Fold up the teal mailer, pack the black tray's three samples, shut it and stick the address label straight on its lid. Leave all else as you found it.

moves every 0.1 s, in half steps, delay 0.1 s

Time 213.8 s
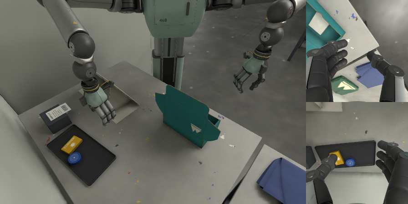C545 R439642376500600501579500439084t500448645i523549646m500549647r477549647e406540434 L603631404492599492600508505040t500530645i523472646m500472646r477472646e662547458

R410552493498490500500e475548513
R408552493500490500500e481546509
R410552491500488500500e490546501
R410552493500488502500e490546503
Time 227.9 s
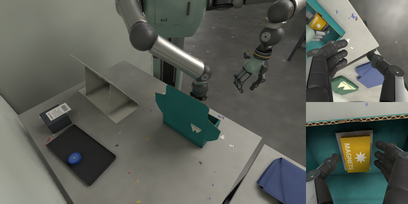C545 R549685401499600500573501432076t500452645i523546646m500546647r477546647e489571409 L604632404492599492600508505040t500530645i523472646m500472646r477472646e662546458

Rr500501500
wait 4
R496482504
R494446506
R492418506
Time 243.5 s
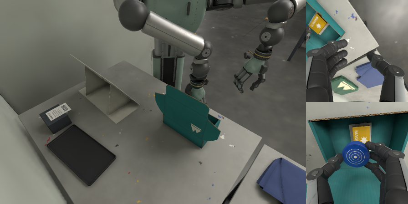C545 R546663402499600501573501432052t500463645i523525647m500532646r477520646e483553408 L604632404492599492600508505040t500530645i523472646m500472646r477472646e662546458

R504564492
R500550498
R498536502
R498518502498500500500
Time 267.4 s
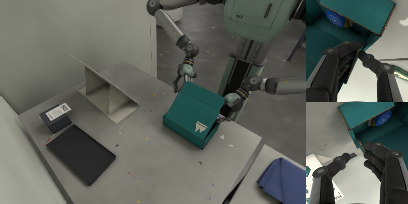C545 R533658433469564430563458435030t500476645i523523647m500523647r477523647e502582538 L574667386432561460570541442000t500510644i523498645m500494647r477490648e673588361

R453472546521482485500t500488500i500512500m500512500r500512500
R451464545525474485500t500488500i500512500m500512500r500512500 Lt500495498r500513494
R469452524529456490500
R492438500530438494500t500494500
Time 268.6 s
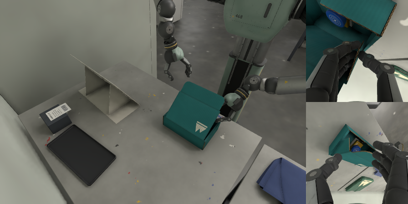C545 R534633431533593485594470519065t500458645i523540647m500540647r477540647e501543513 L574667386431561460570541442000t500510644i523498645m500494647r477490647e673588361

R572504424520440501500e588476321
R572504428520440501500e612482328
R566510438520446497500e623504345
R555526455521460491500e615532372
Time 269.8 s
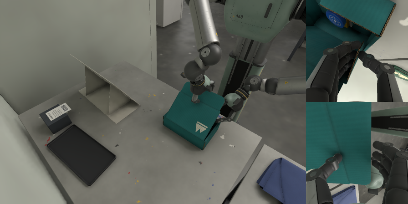C545 R558644408536585539558447562064t500459645i523540647m500540647r477540647e543547450 L574667386431561460570541442000t500510644i523498645m500494647r477490647e673588361

Rt500498501 Lt500501500i500499500m500499500r500499500
hold
Lt500501500m500499500r500499500
L498498502t500501500i500498500m500499500
Lt500502500i500497500m500498500r500498500
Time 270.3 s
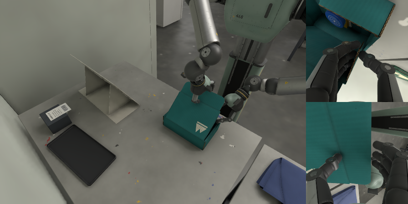C545 R558644408536585539558447562065t500458645i523540647m500540647r477540647e543547450 L574667386431561460570541442002t500512644i523497645m500493647r477488648e673588361

Lt500507500i500492501m500493500r500494499
Lt500512500i500486501m500488500r500490498
Lt500515500i500485501m500488500r500488498
Lt500514500r500488499
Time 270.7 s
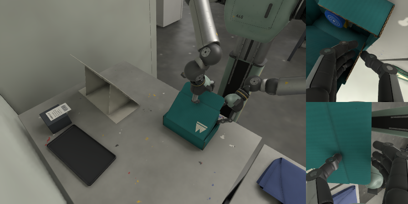C545 R558643408536585539558447562065t500458645i523540647m500540647r477540647e543547450 L574667385432561460570541442012t500518644i523491646m500487647r477485647e673588361

R502502508t500499500 Lt500506500r500490499
Lt500499500i500497500
Lt500495500r500495500
R504502508502500498500 L500494504t500494500
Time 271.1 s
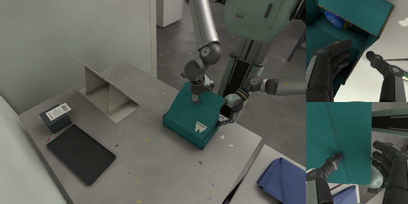C545 R557643408536585538558447562065t500458645i523540647m500540647r477540647e543547451 L574667385431561460570541442031t500528645i523480646m500479647r477476645e673588361

Rt500498500 L512486509r500498501e520502501
L527474512500496500500r500499501e538508504
R504504508 L537468512r500500501e548512507
L539468512500496500500r500501501e548512509
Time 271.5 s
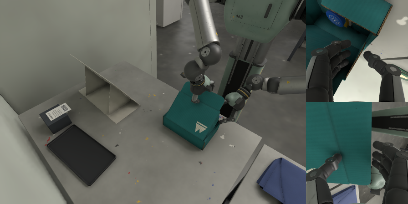C545 R558643408536585539558447562065t500458645i523540647m500540647r477540647e543547450 L577665386432561460571541443026t500523645i523479646m500479647r477475646e677589361

Rt500499500 L526478509r500501501e532506506
L510490507r500503500e512502503
hold
L500500504502498500500r500502500
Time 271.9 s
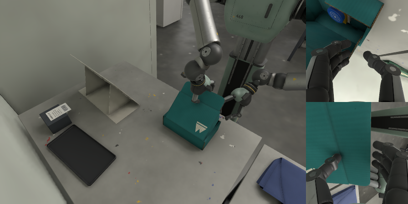C545 R558643408536585539558447562066t500457645i523540647m500540647r477540647e543547450 L582660388433561459572541444026t500522645i523479646m500479647r477476647e683591363

Rt500500501 L502500504r500502500
Lr500503500
L502500504500500500500i500501500m500502500r500502500
L512494493502502498500t500496500i500504500m500505499r500501499
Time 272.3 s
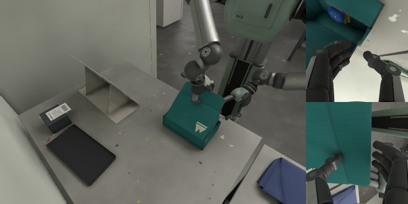C545 R558643408536585539558447562066t500457645i523540647m500540647r477540647e543547450 L582660388433561459572541444026t500522645i523479646m500479647r477477647e684591363

R502504508 L527488477508506492500i500505500m500506499e560444495
R504504508500500500500 L540486470511506491500m500505500e570428496
L546488466513506489500t500496500i500505500m500504500e566432502
L549486451513514485500t500496500i500505500m500504500e574430510
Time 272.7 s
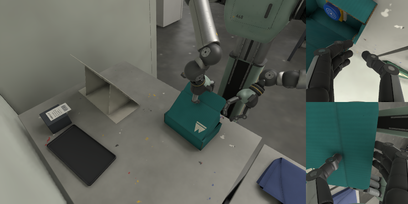C545 R558644408536585538558447562066t500458645i523541647m500540647r477540647e543547451 L588658383434566464572541444017t500519644i523484646m500484646r477478646e693582362

R502504506500500500500 L550484431513526481500t500496500i500505500m500505500
Rt500501500i500499500 L518494423501542480500t500496500i500505500m500505500
R502504506500500502500t500500499 L476504419487560485500t500496500i500505500m500504500
R502504506t500501499 L444510425480568491500t500496500i500505500m500505500
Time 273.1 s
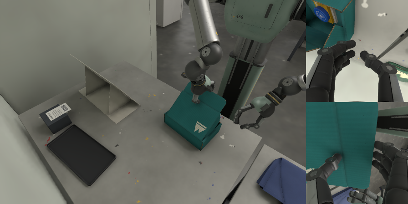C545 R558644408535585538558448563066t500457645i523541647m500541647r477540647e542547451 L593656368436575483560535428008t500515644i523489647m500489647r477478646e707570365

R502502506500500500500 L432512430478568495500t500496500i500505500m500505500e425486472
R502502506498500500500i500498500 L421518442476570495500t500496500i500505500m500505500e398490468
L410522453474568497500t500496500
R502502506 L403528475478562497500t500496500
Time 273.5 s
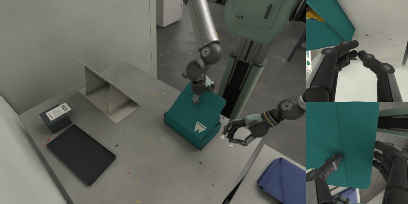C545 R559645408535586537559449563065t500458644i523542647m500541647r477540647e541547452 L577660353436577504515518403000t500511645i523494647m500494647r477478646e692567360

R504502504500498502500i500497500 L400530491480554497500t500496500
L398536500482550497500t500498499i500501499m500502499r500501500
R504502504498500500500i500496500 L400538504482548497500t500495498i500503499m500505499r500503500
R504502504498500500500t500500501i500496499 L397538506482548497500t500497499i500502500m500504499r500502500
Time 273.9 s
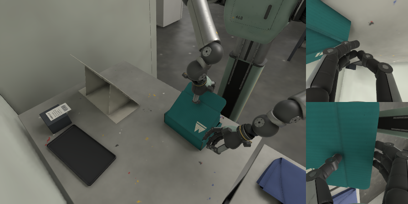C545 R559645408533587537559450564066t500458644i523542647m500541647r477540647e541547452 L556668350443580519474505404000t500509645i523496646m500494647r477478646e663569357

R504502506 L399536508484546497500i500501500
R504504504498498500500i500496499 L407536513486540497500
R504504504i500496500 L415536519486534499500t500497499r500501500
Ri500495500 L434532534490522499500
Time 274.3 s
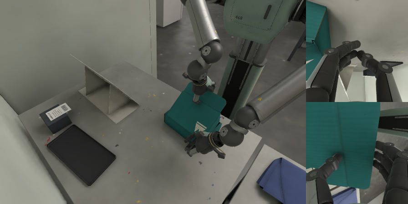C545 R559646408533588536559452565065t500458645i523542646m500541647r477540647e539547453 L534676352453583528443496418000t500509645i523498646m500494648r477480646e631576368

R504502504500500500500 L453528546494510500500
R504504504i500494500 L469528548
R504504504500498502500 L477526551
R504504504 L485522549
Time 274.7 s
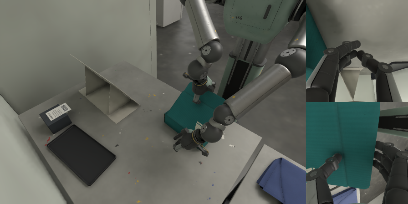C545 R559646409532588535559452565066t500458645i523542647m500541647r477540647e539547453 L524683362455585529437493423000t500508645i523498646m500494648r477481646e617584379

R504504502498498500500i500494499 L495516546
R504504502 L506508536
R504504502t500499500 L515500527e513490491
R504504502500500500500i500493500 L515496515e508490492
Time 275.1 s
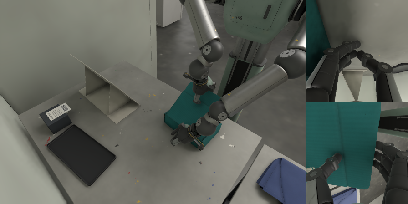C545 R560646409531589534559454566066t500458645i523542646m500541647r477540647e538547454 L523687371455585529437493422000t500508645i523498646m500494648r477481646e617585380

hold
hold
hold
R506500498502506496500i500492499
R512502495504512494500
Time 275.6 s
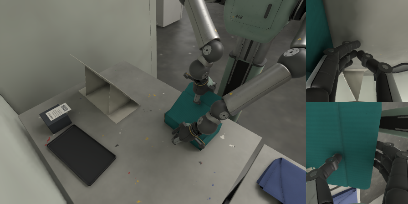C545 R560647409531589534560454566066t500458645i523542647m500541647r477540647e538547454 L524686371455585529438493422000t500508645i523498646m500494648r477484646e618583378

R512504493504512494500i500492499
R510506493504510494500
R504506492
R496508492i500492500m500499500
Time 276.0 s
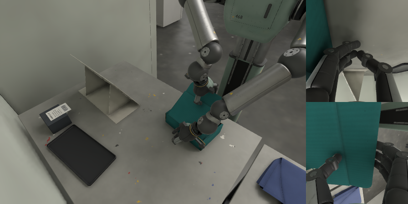C545 R562647407537587534564450559066t500458645i523541646m500541647r477540647e538550453 L524686372455585529437493422000t500508645i523498646m500494648r477483646e618583378

Lm500503499
hold
Rr500498500
Ri500489499m500497499 Lm500503498
Rm500496499
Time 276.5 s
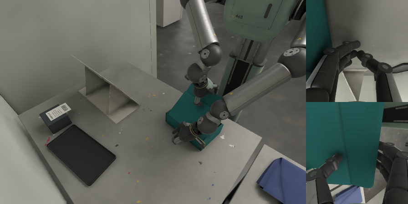C545 R562647406537586534564450559067t500459645i523542647m500542647r477542647e540550452 L524686372455585529437493422000t500508645i523498646m500494648r477483646e618583378

R504500504t500498501
R506498508502500498500i500489499m500496500r500497500
R504498506506500494500r500498500
R500498502509500490500i500491499r500499500
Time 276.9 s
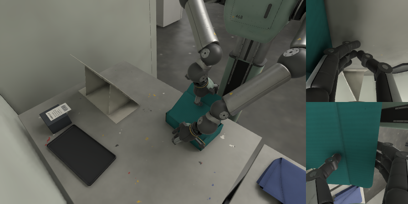C545 R562647406538586534564449558066t500456645i523539646m500540646r477540647e539550452 L524686372455585529437494422000t500508645i523498646m500494647r477482646e618583378

R496502498506500492500i500492499m500498500r500501500
R494506496t500501500
R496506498502498498500i500492500m500498500
Rm500498500
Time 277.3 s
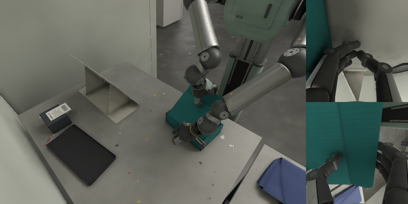C545 R561647405541584537562445556065t500458645i523541646m500541646r477541647e543551450 L524686372455585529437493422000t500508645i523498646m500494647r477483646e618583378

hold
Rt500499500r500499500
R500504504i500490499
R504502506m500496500
R507500510502500498500
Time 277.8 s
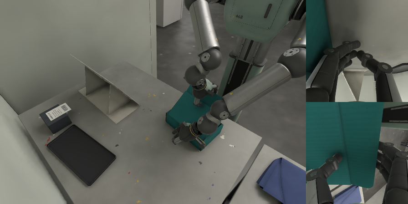C545 R561647405541584537562445556066t500458645i523541647m500541647r477541647e544552449 L524686372455585529437493422000t500508645i523498646m500494647r477483646e618583378

R506500508506500492500
R500498502509500488500t500501500
R498502498
R496506498504498496500t500502500
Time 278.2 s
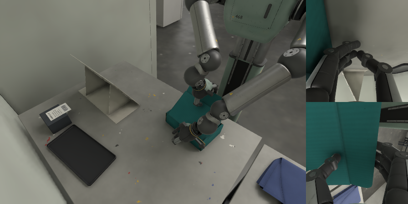C545 R561646406543581539560442555066t500456645i523539647m500539647r477541647e546552448 L524686372455585529437494422000t500508645i523498646m500494647r477482646e618583378

Ri500493499
Rt500501500m500498500
hold
hold
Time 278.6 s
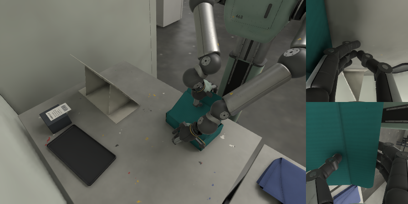C545 R561647405544580540559440554065t500458644i523541647m500541647r477541647e548553446 L524686372455585529437493422000t500508645i523498646m500494647r477483646e618583378

R502502504t500496500i500494499m500501500r500503500
R504502506t500491501i500499500m500505500r500508500
R504500506t500486501i500503500m500509500r500511500
R506500508t500485500i500505500m500509500r500508500
R506498508t500486500i500505500m500506500r500504500
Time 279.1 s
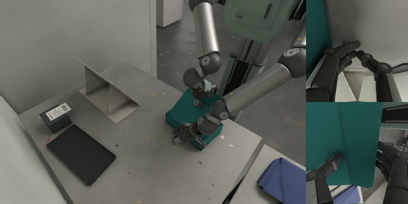C545 R561646405544580540559440554073t500455645i523543647m500545647r477547647e548553447 L524686372455585529437493422000t500508645i523498646m500494647r477483646e618583378

R505498510t500489499i500504500m500502500
R505498510t500493499
R506496508t500496499i500503500
Rt500499500
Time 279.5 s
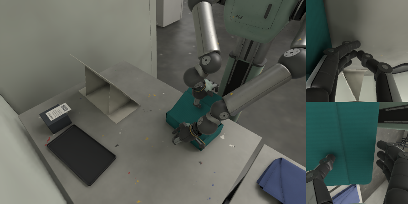C545 R562646406544580541559440554091t500442645i523549647m500550647r477551647e547552447 L524686371455585529437493422000t500508645i523498646m500494647r477482646e618583378

R504498506t500501500
Rt500503500
Rt500504501
Rt500505501
Rt500506501
Rt500506501
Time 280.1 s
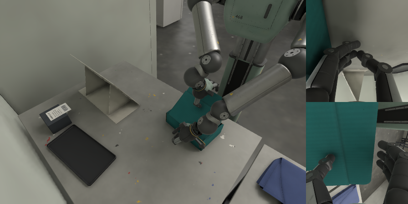C545 R562646406544580541559440554090t500443645i523550647m500550647r477551647e547552447 L524686372455585529437493422000t500508645i523498646m500494647r477481646e618583378

R502504504t500506500i500497500m500497500r500497500
R504510504500502500500t500508500i500493500m500494500r500494500 Lm500503499
R506514502498504500500t500510500i500495500m500490500r500490500
R504516502498504502500t500510500i500495500m500495500r500496500
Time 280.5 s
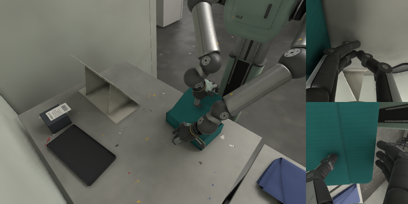C545 R562647406544580540559440554081t500449645i523546647m500547647r477547647e547553447 L524686372455585529437493422000t500508645i523498646m500494647r477481646e618583378

R504516502i500495500m500495500r500495500
R506516502498502502500t500501500m500500499r500497500
R506516502498502502500t500500499m500500499
R504516502498502502500t500502500m500501500
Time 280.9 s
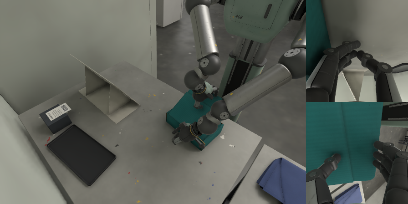C545 R563651405544581538561442554068t500456645i523542647m500542646r477542647e545555448 L524686372455585529437493422000t500508645i523498646m500494647r477481646e618583378

R502518502496502506500t500509499i500495499m500495500r500496499
R504524506491502510500t500517498i500491499m500489500r500491499
R505528510489500513500t500499501i500501500m500498500r500500499
R505528512487500515500t500495501i500503500r500503500
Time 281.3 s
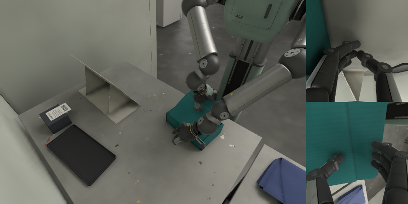C545 R563655405540586533565448555054t500465644i523536646m500537646r477536646e542557450 L524686371455585529437493422000t500508645i523498646m500494647r477481646e618583378

R507528510485500517500t500489502e469498520
R507530510483500521500t500490501i500502500
R508530508481500523500t500492500
R508530508481500523500t500493500
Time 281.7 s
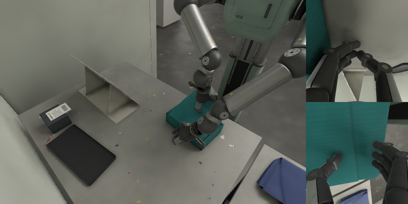C545 R565662406526594523571465561064t500459645i523540646m500540646r477540646e534557455 L524686372455585529437493422000t500508645i523498646m500494647r477481646e618583378

R510528509483500521500
R508526508483500521500
R506526508483500519500t500497500
R506526506483500519500t500498500 Lm500504499
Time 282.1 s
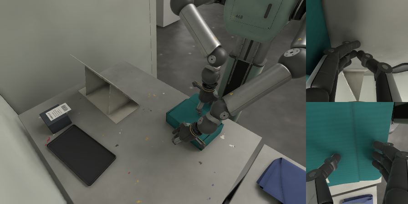C545 R566668407511599509576486564067t500455645i523540646m500540646r477541646e531557457 L524686372455585529437493422000t500508645i523498646m500494647r477481646e618583378

R504518506487500515500t500499500
R504508504
Rt500501500
Rt500502500
